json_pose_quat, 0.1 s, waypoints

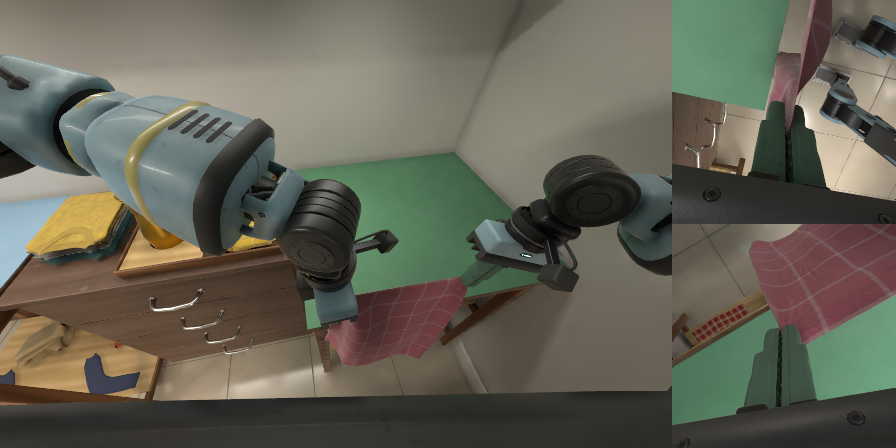R 382 -254 132, -6 26 -96, 8 96 25, 1. L 336 -2 134, 0 -5 -100, -98 -18 1, 2. Base. Camera 190 -2 511, 66 -1 -75, -2 -100 0
{"right": {"position": [0.382, -0.254, 0.132], "rotation": [0.037, -0.037, -0.990, -0.128], "gripper": 0.001}, "left": {"position": [0.336, -0.002, 0.134], "rotation": [0.019, 0.769, -0.639, 0.018], "gripper": 0.002}, "base": [0.000, 0.000, 0.000]}

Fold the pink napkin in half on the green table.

{"right": {"position": [0.411, -0.249, 0.117], "rotation": [0.034, -0.037, -0.991, -0.127], "gripper": 0.000}, "left": {"position": [0.366, 0.004, 0.119], "rotation": [0.019, 0.769, -0.639, 0.020], "gripper": 0.000}, "base": [0.000, 0.000, -0.001]}
